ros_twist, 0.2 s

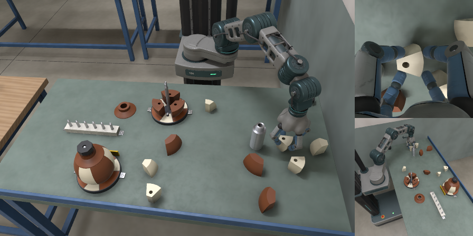R 562 408 910, 0 0 -100, 94 34 0, 50, tips 0 -34 158, 35 0 157, 0 35 158, -34 0 158. Base. Camera 1253 166 1785, -65 -17 -74, -16 98 -9

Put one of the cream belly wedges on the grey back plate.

twist: {linear: {x: 0.000, y: 0.000, z: 0.000}, angular: {x: 0.00, y: 0.00, z: 0.00}}
gripper: {position: 0.041}
thumb: {thumb_x: 0.000, thumb_y: 0.025, thumb_z: 0.000}
index: {index_x: -0.019, index_y: 0.000, index_z: 0.000}
middle: {middle_x: 0.000, middle_y: -0.019, middle_z: 0.000}
ring: {ring_x: 0.022, ring_y: 0.000, ring_z: 0.000}
cmd_vel: {linear: {x: 0.000, y: 0.000}, angular: {z: 0.00}}
